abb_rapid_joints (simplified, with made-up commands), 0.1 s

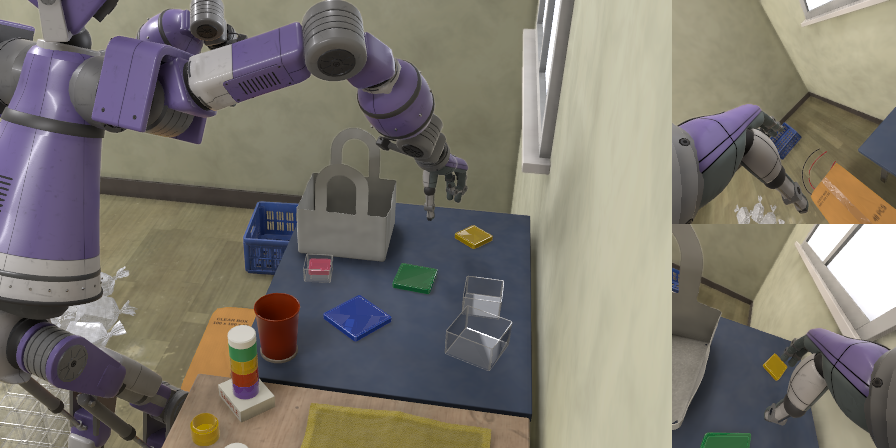R joints -4 122 -25 92 30 1 94, 449 -561 126, 0 -7 -100, 99 -17 1, 73, tips 15 2 124, 24 91 125, 6 90 125, -10 40 66. L joints 91 4 -57 102 27 -112 64, 516 -68 247, 0 0 -100, -100 0 0, 96, tips 15 12 123, 21 -106 124, 4 -106 125, -13 -107 122. Torso joints 424. Camera -906 -1020 958, 76 39 -53, 46 -89 0
T_ROB_R: MoveAbsJ [-4.1,121.8,-24.9,92.3,30.0,1.4,94.5], v10, fine, tool0;
T_ROB_R: g_MoveTo 73.5;
T_ROB_R: Set_thumb [15.1,2.1,124.1];
T_ROB_R: Set_index [23.9,90.7,125.4];
T_ROB_R: Set_middle [5.9,90.4,125.1];
T_ROB_R: Set_ring [-9.9,39.9,66.1];
T_ROB_L: MoveAbsJ [90.7,3.9,-56.8,101.8,26.7,-111.9,63.7], v10, fine, tool0;
T_ROB_L: g_MoveTo 96.0;
T_ROB_L: Set_thumb [15.1,12.0,123.1];
T_ROB_L: Set_index [21.1,-105.7,124.2];
T_ROB_L: Set_middle [4.0,-106.2,125.3];
T_ROB_L: Set_ring [-12.5,-106.8,121.6];
Set_torso [424.4];

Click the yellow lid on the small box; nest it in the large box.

T_ROB_R: MoveAbsJ [-20.0,128.1,-15.7,82.4,37.7,0.3,101.3], v800, fine, tool0;
T_ROB_R: g_MoveTo 74.0;
T_ROB_R: Set_thumb [15.2,1.4,124.1];
T_ROB_R: Set_index [23.9,90.9,125.4];
T_ROB_R: Set_middle [5.9,91.3,125.1];
T_ROB_R: Set_ring [-9.9,39.8,65.6];
T_ROB_L: MoveAbsJ [90.7,4.0,-56.8,101.7,26.7,-111.9,63.7], v10, fine, tool0;
